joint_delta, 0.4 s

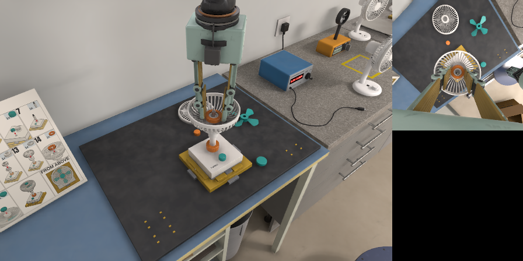R joints 56 34 88 0 57 -100, 493 -682 217, 0 0 -100, -69 72 0, 44. Torso joints 53. Camera 850 -235 689, -40 -60 -69, -82 57 -2

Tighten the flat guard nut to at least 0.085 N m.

R500500499500501884497
